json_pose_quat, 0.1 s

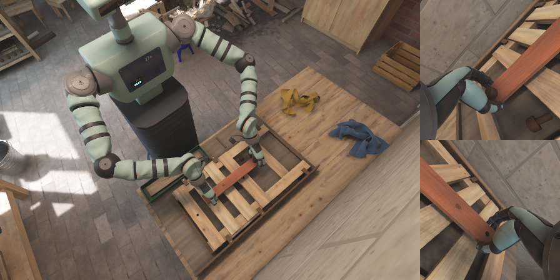R 567 -90 100, -1 -3 -100, 100 -3 0, 39, tips 12 13 104, 20 65 106, 6 65 105. L 577 175 90, 0 -5 -100, -100 3 0, 39, tips 13 -13 105, 20 -65 105, 6 -65 105. Base. Camera 823 -211 1085, -41 27 -87, 64 76 -7
{"right": {"position": [0.567, -0.090, 0.100], "rotation": [0.009, 0.719, 0.695, -0.013], "gripper": 0.039, "thumb": [0.012, 0.013, 0.104], "index": [0.020, 0.065, 0.106], "middle": [0.006, 0.065, 0.105]}, "left": {"position": [0.577, 0.175, 0.090], "rotation": [0.018, 0.695, -0.719, 0.016], "gripper": 0.039, "thumb": [0.013, -0.013, 0.105], "index": [0.020, -0.065, 0.105], "middle": [0.006, -0.065, 0.105]}, "base": [0.000, 0.000, 0.000]}

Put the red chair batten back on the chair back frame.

{"right": {"position": [0.573, -0.127, 0.097], "rotation": [0.006, 0.719, 0.695, -0.010], "gripper": 0.024, "thumb": [0.013, 0.027, 0.102], "index": [0.019, 0.059, 0.105], "middle": [0.006, 0.059, 0.104]}, "left": {"position": [0.582, 0.139, 0.091], "rotation": [0.006, 0.695, -0.719, 0.012], "gripper": 0.024, "thumb": [0.014, -0.028, 0.102], "index": [0.019, -0.058, 0.105], "middle": [0.005, -0.058, 0.103]}}
